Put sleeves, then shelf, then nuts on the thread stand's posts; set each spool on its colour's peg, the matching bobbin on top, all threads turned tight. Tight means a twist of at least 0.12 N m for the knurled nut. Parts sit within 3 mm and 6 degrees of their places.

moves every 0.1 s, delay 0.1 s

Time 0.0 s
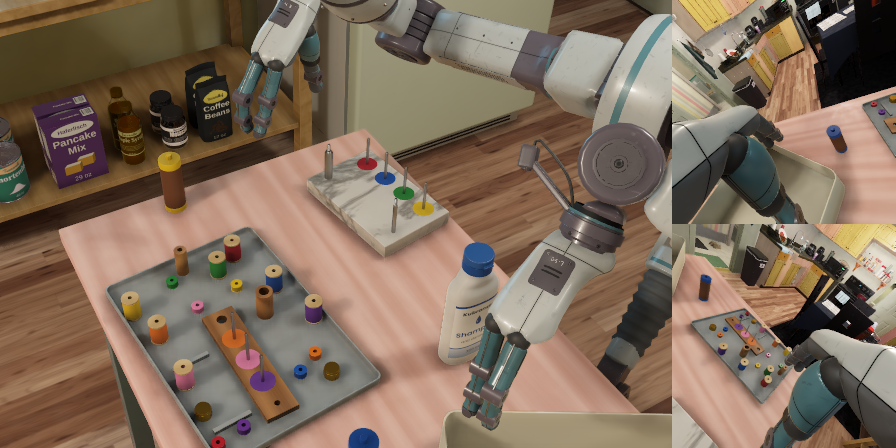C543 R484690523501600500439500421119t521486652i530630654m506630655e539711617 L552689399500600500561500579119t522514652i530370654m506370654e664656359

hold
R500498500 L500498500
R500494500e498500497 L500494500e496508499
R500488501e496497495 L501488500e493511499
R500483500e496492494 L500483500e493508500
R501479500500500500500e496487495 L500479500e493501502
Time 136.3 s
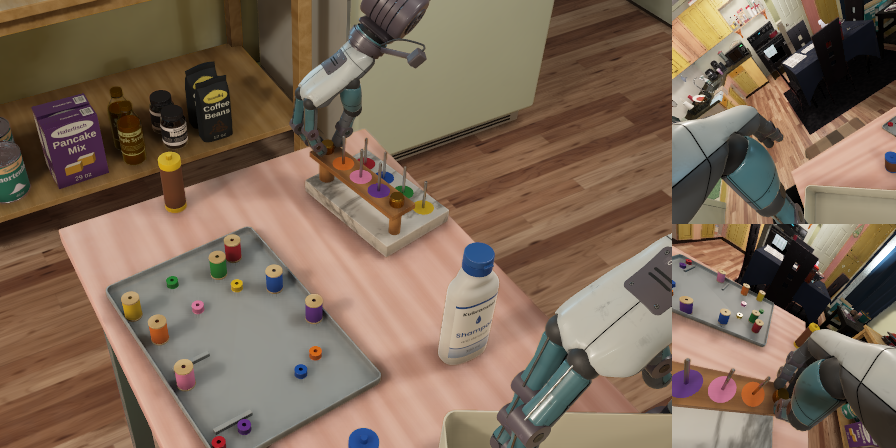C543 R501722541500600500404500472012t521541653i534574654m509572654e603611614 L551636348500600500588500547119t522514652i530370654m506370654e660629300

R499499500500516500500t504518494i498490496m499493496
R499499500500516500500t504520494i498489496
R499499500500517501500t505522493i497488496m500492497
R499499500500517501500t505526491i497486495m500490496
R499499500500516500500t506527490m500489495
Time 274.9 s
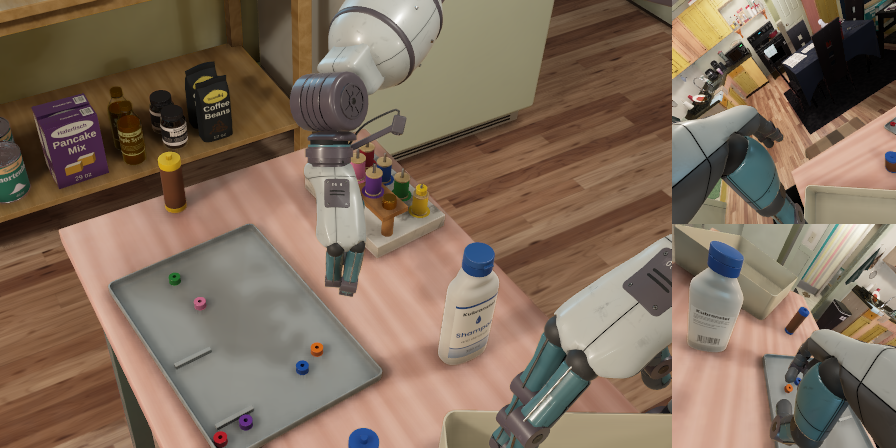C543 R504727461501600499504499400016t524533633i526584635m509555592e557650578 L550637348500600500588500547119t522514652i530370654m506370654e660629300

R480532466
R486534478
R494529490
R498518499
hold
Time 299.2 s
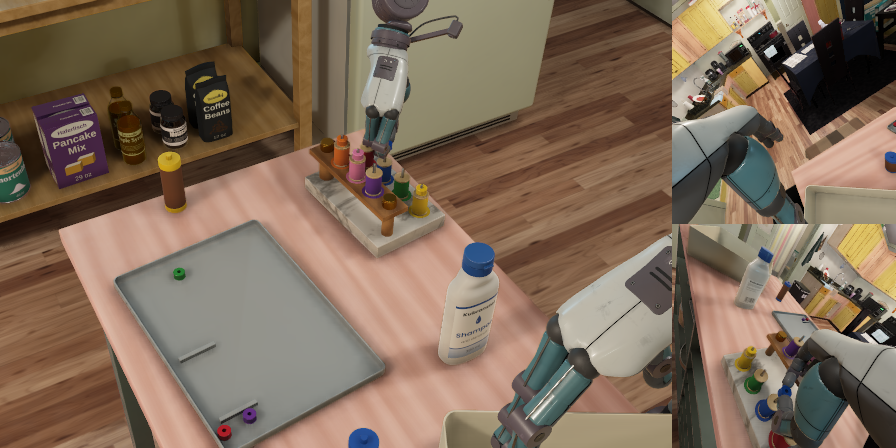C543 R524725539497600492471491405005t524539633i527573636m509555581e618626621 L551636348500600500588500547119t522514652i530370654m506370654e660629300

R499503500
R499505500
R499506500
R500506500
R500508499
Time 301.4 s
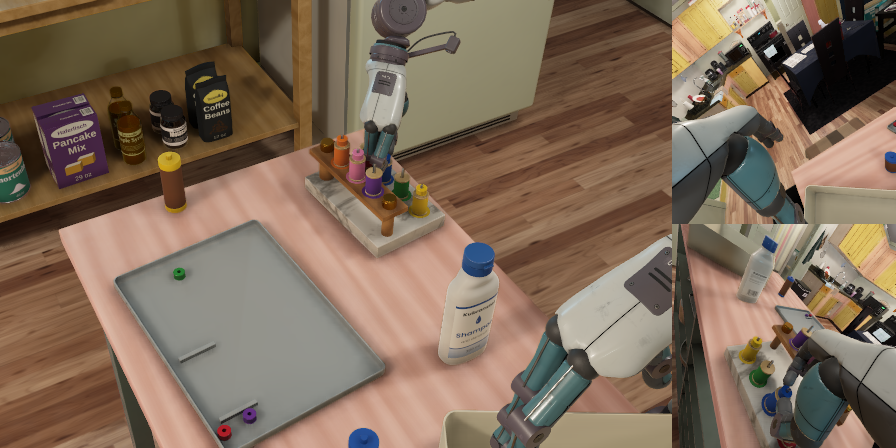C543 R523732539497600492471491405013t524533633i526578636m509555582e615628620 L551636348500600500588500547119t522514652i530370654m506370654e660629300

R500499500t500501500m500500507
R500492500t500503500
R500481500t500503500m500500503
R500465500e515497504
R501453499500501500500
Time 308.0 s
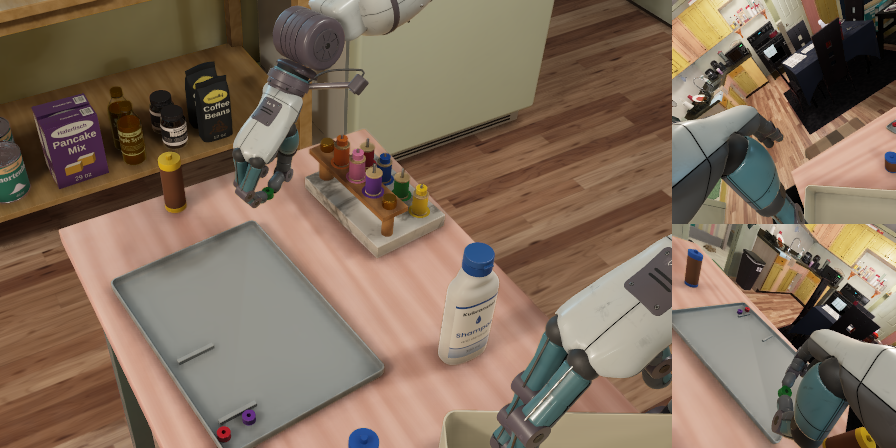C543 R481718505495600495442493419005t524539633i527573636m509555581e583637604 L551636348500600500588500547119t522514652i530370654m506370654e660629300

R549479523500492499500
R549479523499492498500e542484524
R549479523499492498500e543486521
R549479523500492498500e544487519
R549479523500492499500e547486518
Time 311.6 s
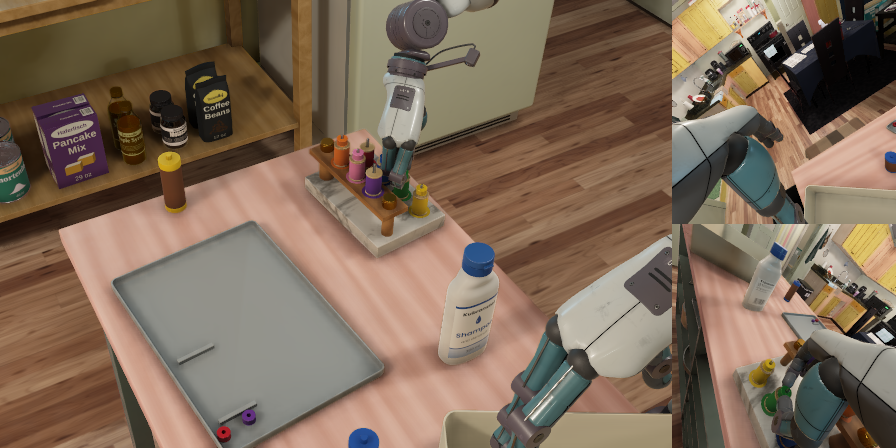C543 R531732529498600493470493405006t524537633i527574636m509555581e615628620 L551636348500600500588500547119t522514652i530370654m506370654e660629300

R500499500i500501500
R500493500t500497500i500503500
R500483500t500494501i499508500m500500503
R501467500t500491502i498511499m500500507
R501454500t500490502i498512500m500499509
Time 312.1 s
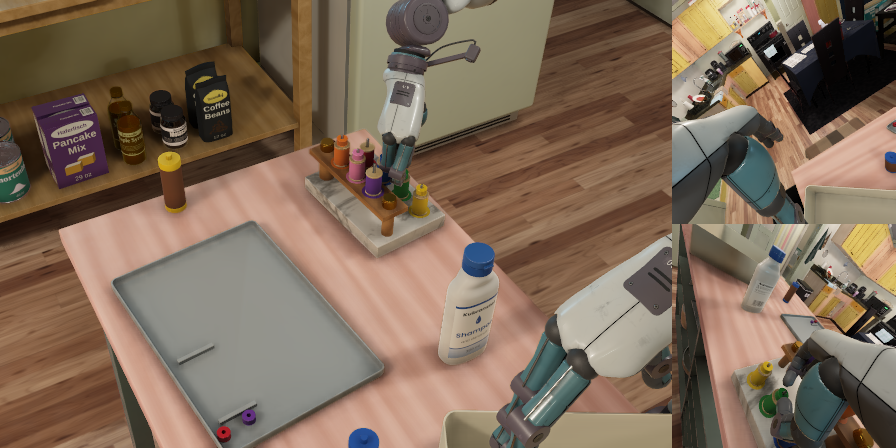C543 R530729529498600493470493405012t524534633i527578636m509555582e617627621 L550636348500600500588500547119t522514652i530370654m506370654e660629300

R501447499501501499500t499490504i498511500m500500507
R500445497502502499500t497490510i498511506m500500504e514495503
R495448490502502498500t496490514i497510512m500500502e503499501
R489454481502502498500t498491514i497510516m500500502e489501498
R482474467503502498500t502492509i499504512e469505493
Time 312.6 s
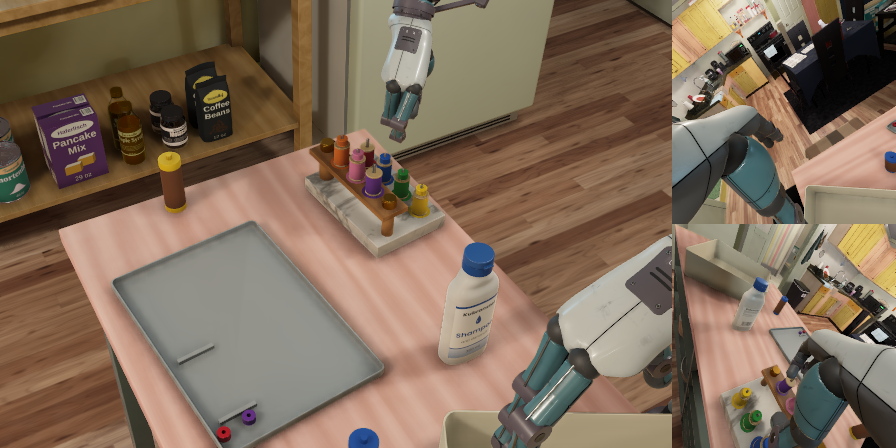C543 R530702528498600495468495405037t521517644i523597642m509554592e624624623 L551636348500600500588500547119t522514652i530370654m506370654e660629300

R475494457503503498500t502497504i500501506
R472510452503503498500t502500501i500501502
R473517452503503499500i500502501
R475519452503503499500
R475519453503503499500t498500500
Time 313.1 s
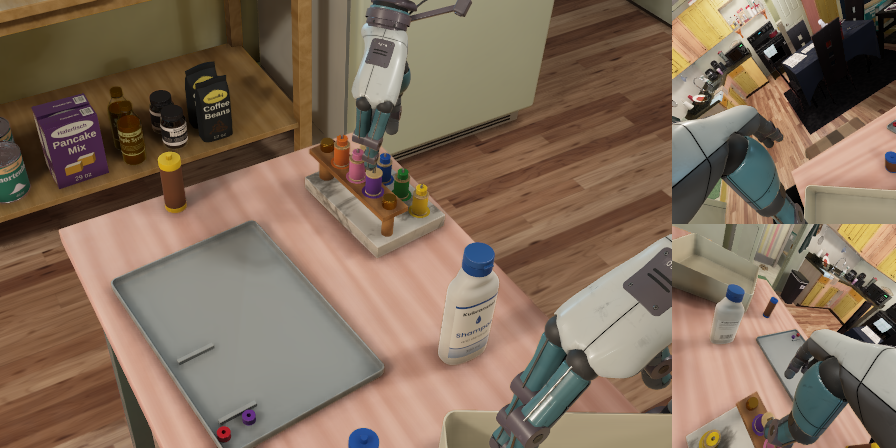C543 R518700504502600502463503407047t523512653i521604655m509554593e595631612 L550637348501600500588500547119t522514652i530370654m506370654e660629300

R475520453503503500500
R474521452503503500500t499500500
R474521452503503499500
R474521452503503499500e455517461
R474520453503503500500
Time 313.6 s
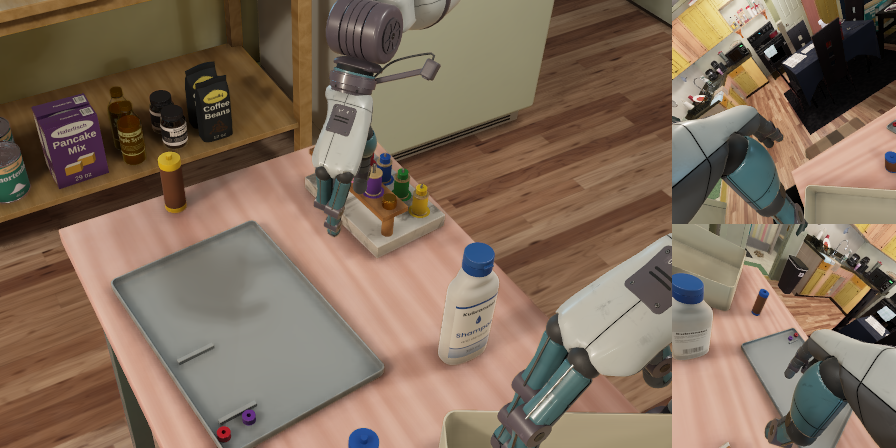C543 R505710480506600507458509409047t521512653i522604655m509554593e570642594 L551636348500600500588500547119t522514652i530370654m506370654e660629300

R474520453503503500500
R475521453503503499500
R475521453503503499500
R475521453503503500500e468513452
R475522453503503500500e471512450
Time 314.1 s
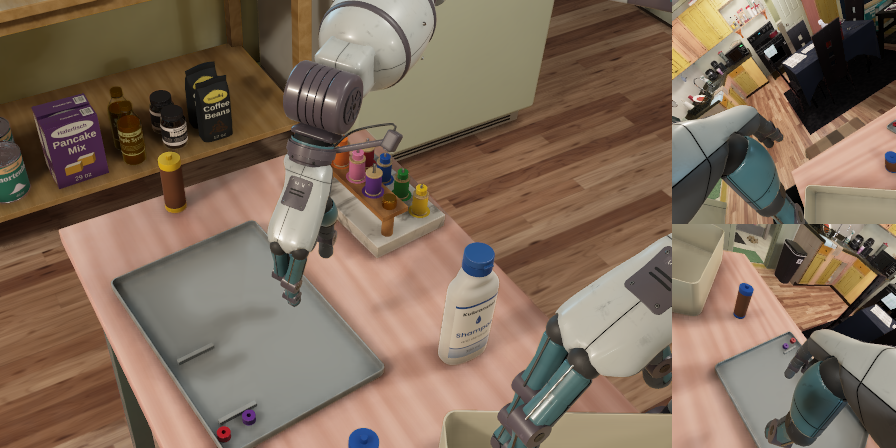C543 R492720455509599513454515413047t522512653i522604655m509554593e551650569 L551636348500600500588500547119t522514652i530370654m506370654e660629300

R474521453503503500500e473512448
R474520453502502500500e476513447
R475521455502502500500e480513447
R477520459502502500500e484511450
R484519471
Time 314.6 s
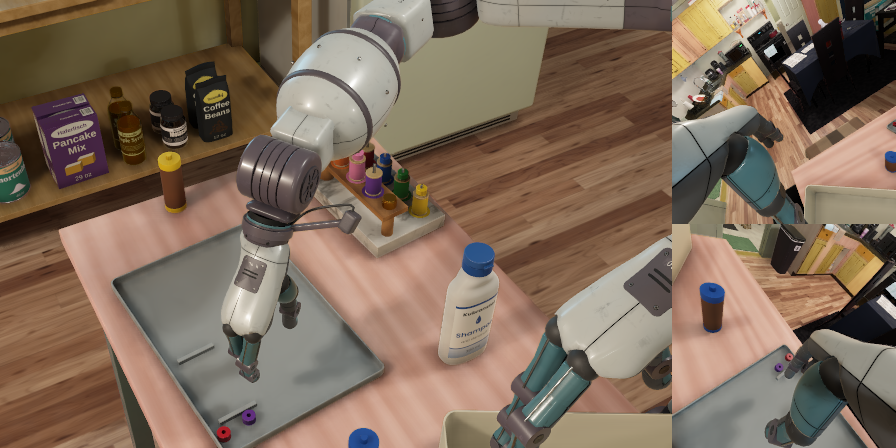C543 R481729433512598516450520416047t522512653i522604655m509554593e541656547 L551637348501600500588500547119t522514652i530370654m506370654e660629300

R492519486
R497512497
hold
hold
hold
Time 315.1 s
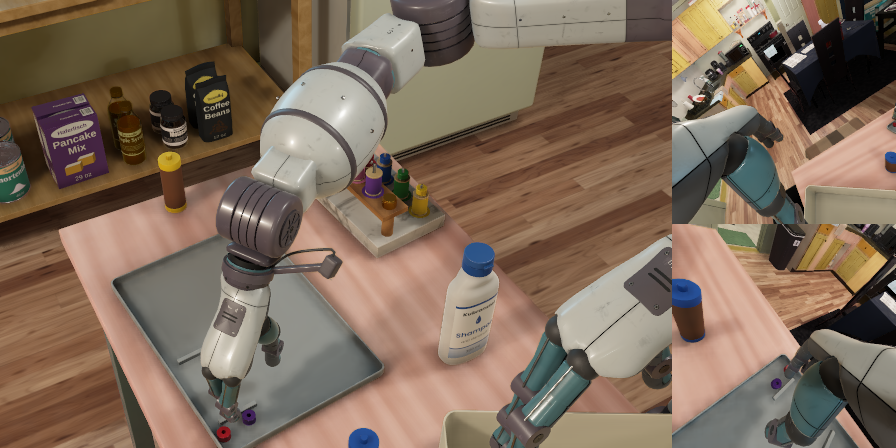C543 R476736425512598517449521416047t522512653i522604655m509554593e538659536 L551636349500600500588500547119t522514652i530370654m506370654e660629300

hold
hold
R500504500
R500508501
R500509501
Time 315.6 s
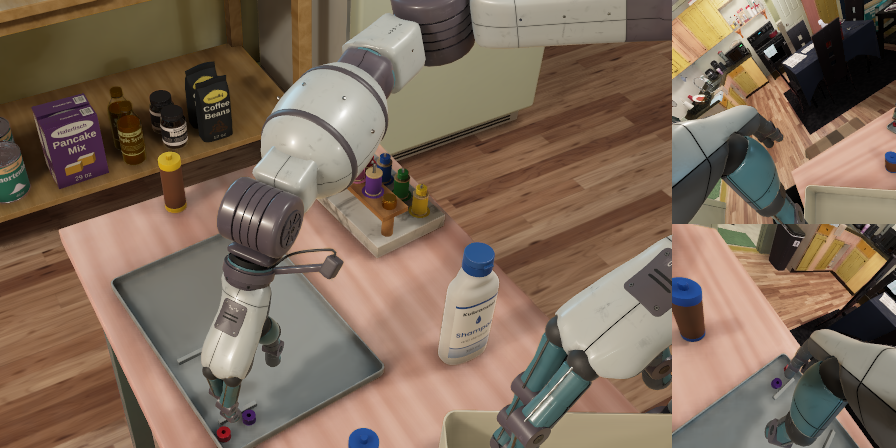C543 R477737425511598517449521416047t522512653i522604655m509554593e538660536 L551636348500600500588500547119t522514652i530370654m506370654e660629300

R500507500
R503504501
R505502503
R506500504501500501500
R505499504
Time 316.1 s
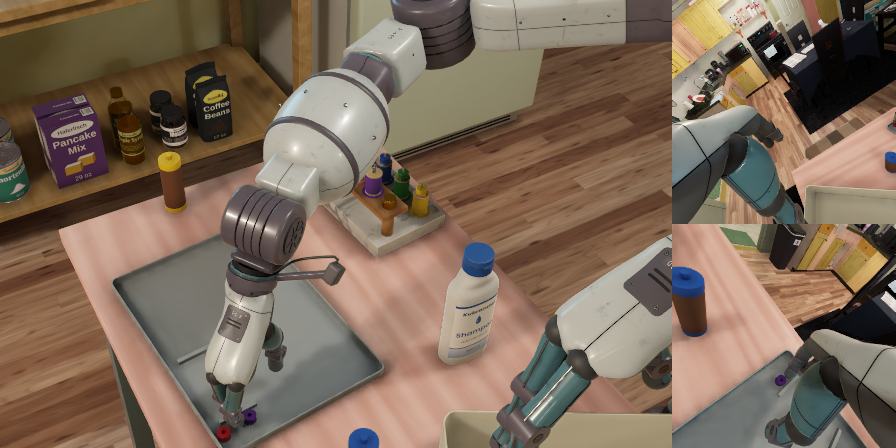C543 R478740426511598517449521416047t522512653i522604655m509554593e539661537 L550636348500600500588500547119t522514652i530370654m506370654e660629300

R506500503
R506500503
R506500503
R505500503
R505500504
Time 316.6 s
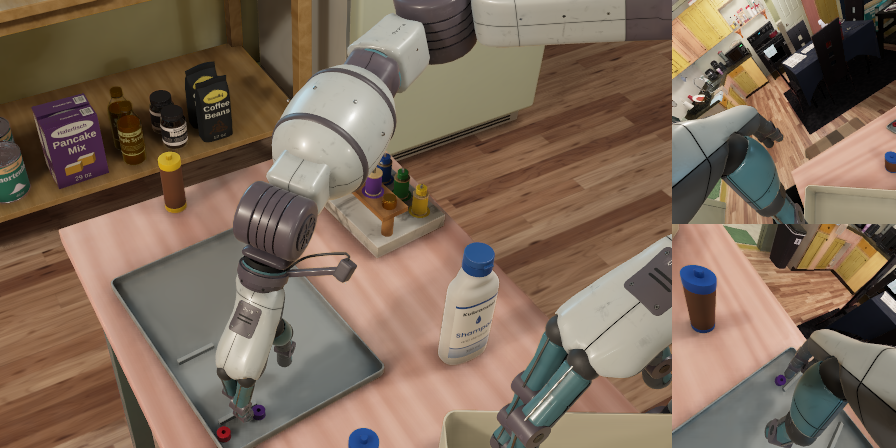C543 R481740428510598518449521416047t522512653i522604655m509554593e540660541 L550636348500600500588500547119t522514652i530370654m506370654e660629300

R505500504500501500500
hold
hold
hold
R499500497495500503500i500499498
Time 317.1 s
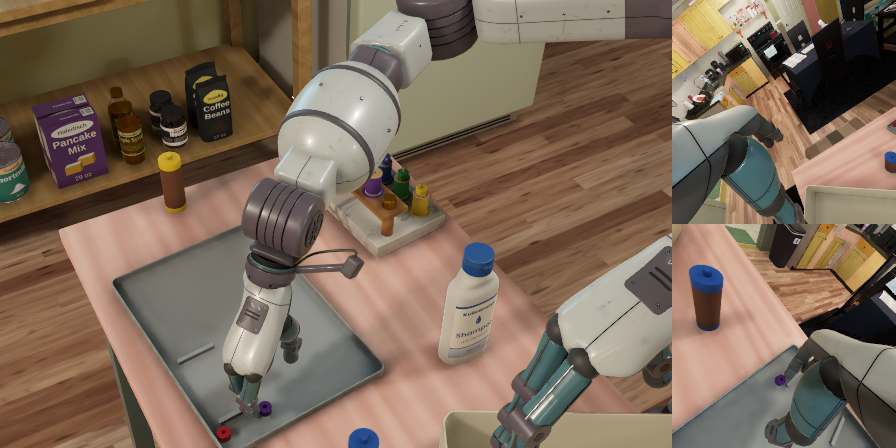C543 R482740429511598518448521417047t522512653i522604655m509554593e540660542 L551636348500600500588500547119t522514652i530370654m506370654e660629300

R498499495489499507500t500504494i500496492e506502517
R498499496486499509500t502509486i502493487
R498497495485500510500t502511481i502492484
R497497492489500507500t502508486i503491488
R495498489494500504500t501507493i502491494
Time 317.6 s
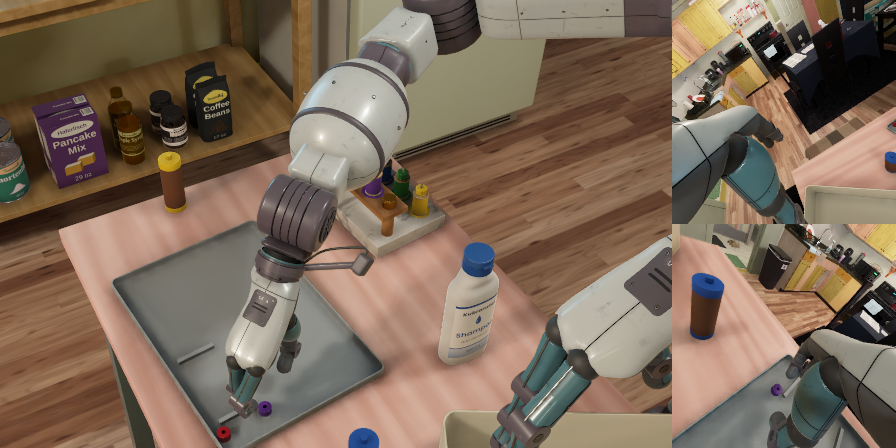C543 R481739426499600501448500415033t523522640i523595641m509554593e543662550 L551636348500600500588500547119t522514652i530370654m506370654e660629300

R496499491t500506498i501491498
R499501496499500500500i500497500
Rt500505500i500497500
Rt500498500i500496500m500500499
Rt500498500i500499500m499500500
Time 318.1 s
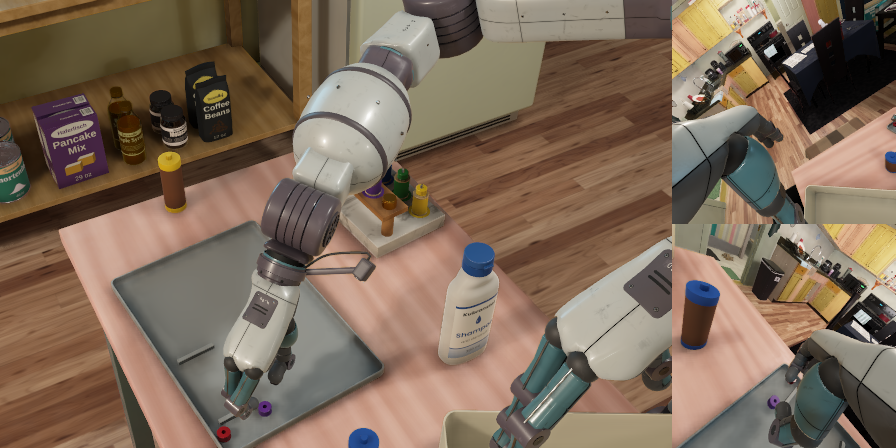C543 R480738423496600495448494415018t524531633i525585635m509554593e544663550 L550637348500600500588500547119t522514652i530370654m506370654e660629300

R500500500t500501500i500499500
R500503500t500501500
R499509500t500503499i500497499m501500497
R500516500t500502500i500501500m501500500
R500522500t500502500i500501500
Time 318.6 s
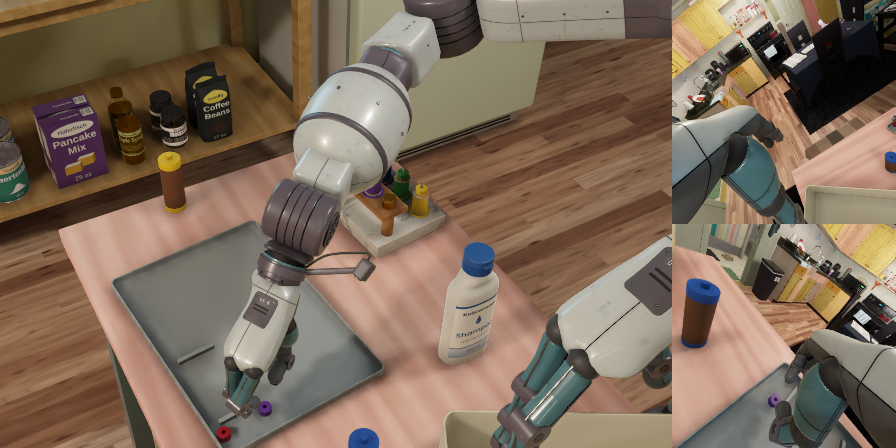C543 R479740423496600495448493415017t524531633i526582635m508554592e544664550 L551636348500600500588500547119t522514652i530370654m506370654e660629300

R500522500m500500502
R500515500
R500508500
hold
hold
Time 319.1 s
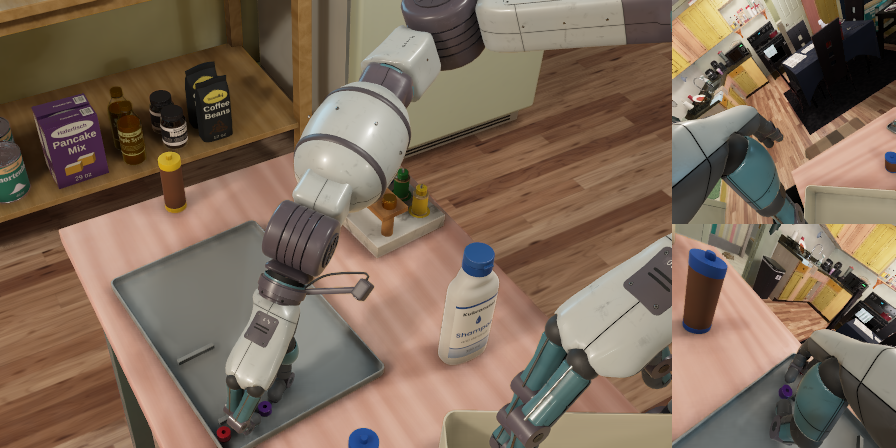C543 R480748423496600495448493415015t524533633i526583635m509554593e544668548 L551636348500600500588500547119t522514652i530370654m506370654e660629300

hold
hold
Rt500503500i500497500
Rt500504500i500495500
hold
Rt500503501i500495500
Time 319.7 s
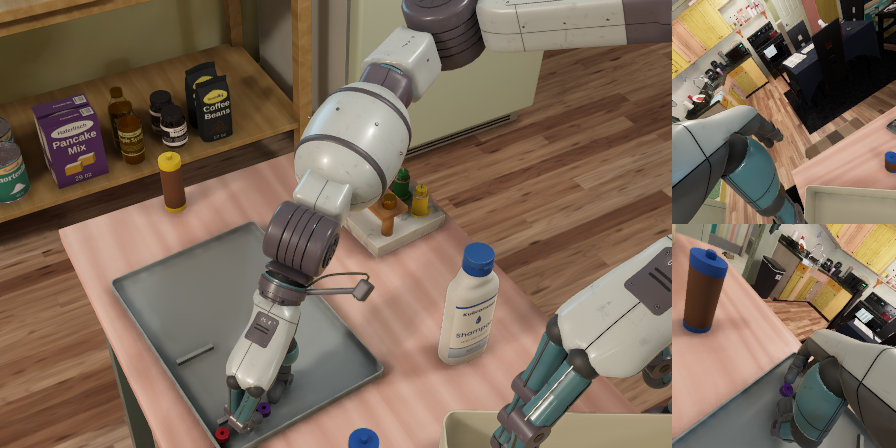C543 R480748423496600495448494415010t524536632i526580635m509554593e544668548 L551636348500600500588500547119t522514652i530370654m506370654e660629300

Ri500495500
Ri500495500
Rt500502500i500495500
Rt500499499i500499499
Rt501501499i501498498m500500497
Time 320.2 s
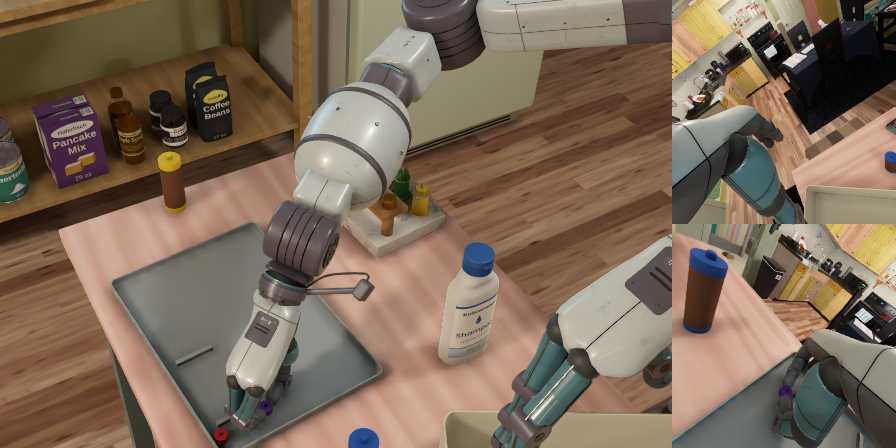C543 R480748423496600495448494415005t524538633i527574636m509554593e544668548 L551636348500600500588500547119t522514652i530370654m506370654e660629300

Rm500499496
R499498500t501503499i501497499
R500494500i500497500m500500496
R502487505m500500496
R507481515t500503499i500497499m500500496e504487519
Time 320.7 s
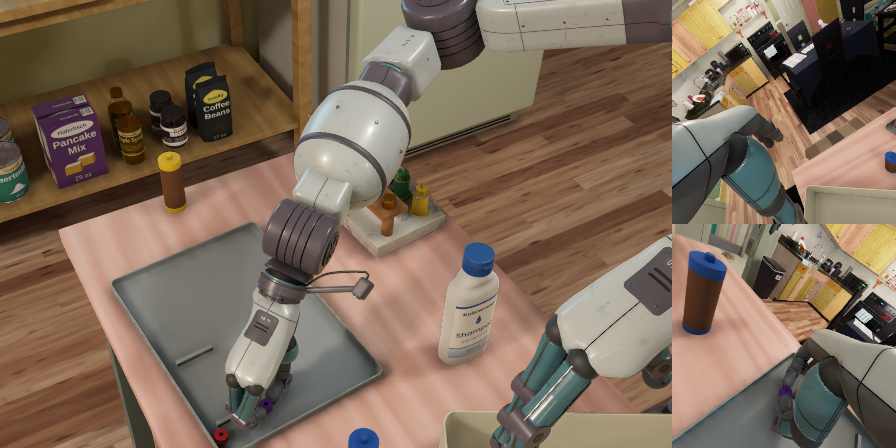C543 R480746423496600495448494415005t524538632i527573635m509554587e545667549 L550636348500600500588500547119t522514652i530370654m506370654e660629300

R512477528t500504500m500500496e509483531
R517478538499500500500m500500496e515482541
R519478544
R520480547i501496499m500501498
R520480546
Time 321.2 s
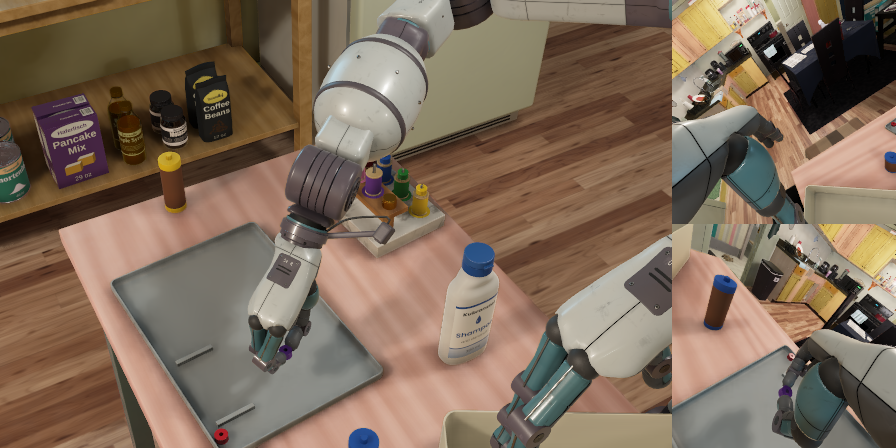C543 R488735443495600494448492415004t524539633i527573635m509554582e553658570 L551636349500600500588500547119t522514652i530370654m506370654e660629300

R520480546
R520480546
R520480546
R521480546
R521480546
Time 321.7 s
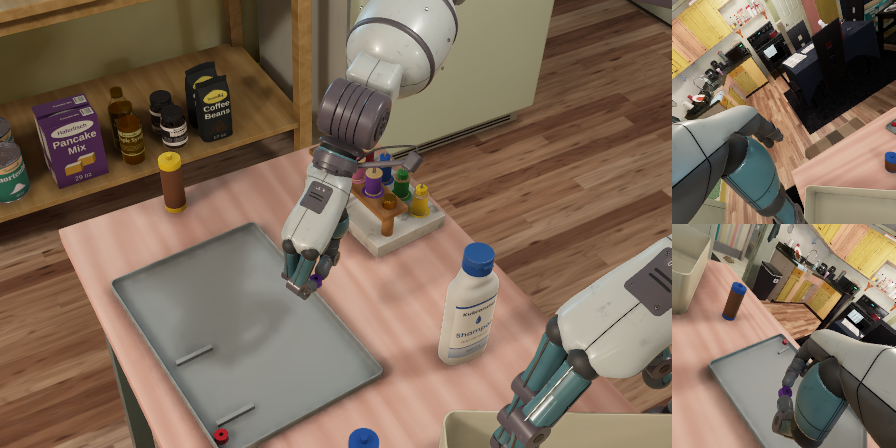C543 R498724467495600494448492415005t524539633i527573636m509555581e568648591 L551636348500600500588500547119t522514652i530370654m506370654e660629300

R520480546
R520480546
R520480546
R520480546
R520480547
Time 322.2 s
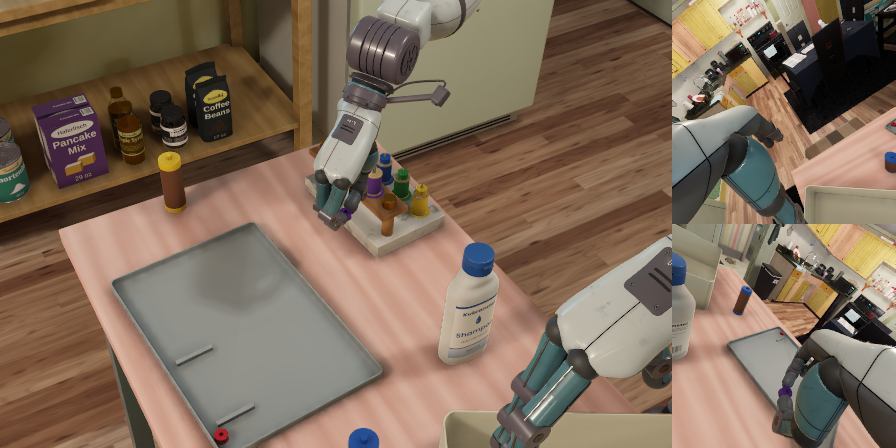C543 R508714491495600494448492415005t524539633i527573636m509555581e588635608 L551636348500600500588500547119t522514652i530370654m506370654e660629300

R520480547
R519483545e545479522
R518489543e542483518
R514499533
R507509518
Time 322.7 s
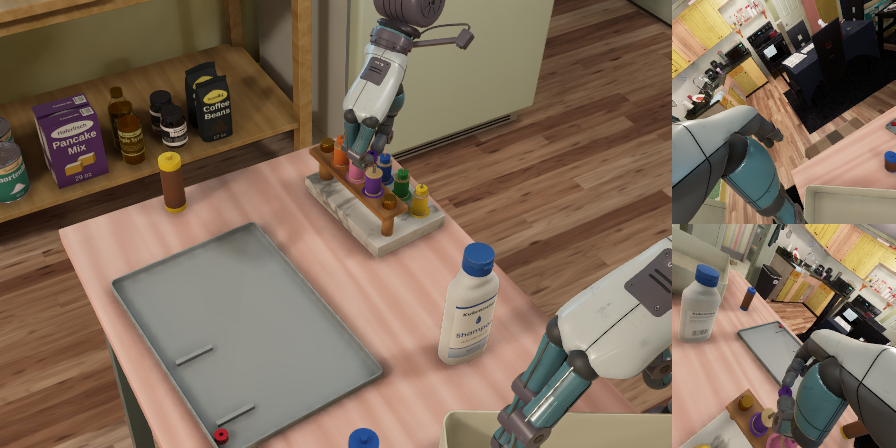C543 R517707513495600493448492415005t524539633i527573636m509555581e609625618 L551636348500600500588500547119t522514652i530370654m506370654e660629300

R501514505
R499509500
hold
hold
hold
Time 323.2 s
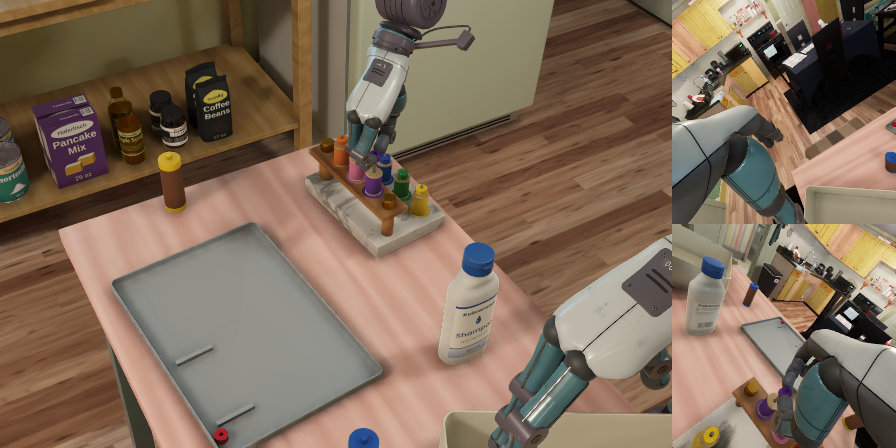C543 R518711514496600494448492415005t524539633i527573636m509555581e609625618 L550637348500600500588500547119t522514652i530370654m506370654e660629300

hold
R499502500
R499505499
R499506499
R500507500
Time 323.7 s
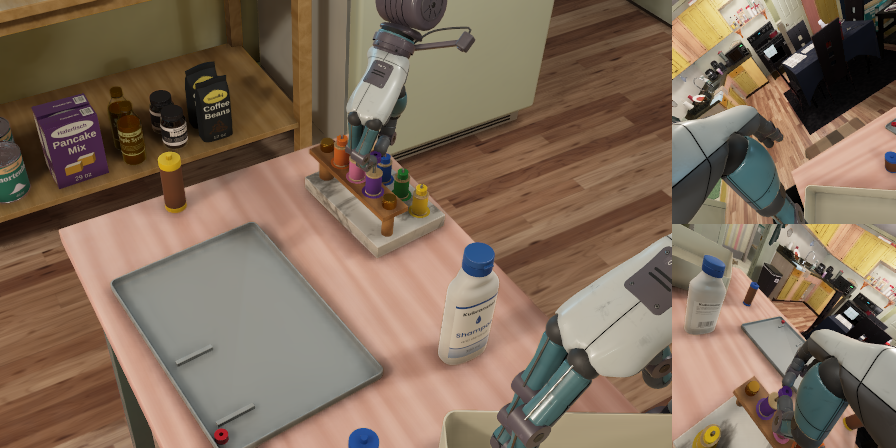C543 R518712514496600494448493415005t524539633i527573636m509555581e608625618 L550637348500600500588500547119t522514652i530370654m506370654e660629300

R500509500
R501512500
R500511500
R499508500
R500504500
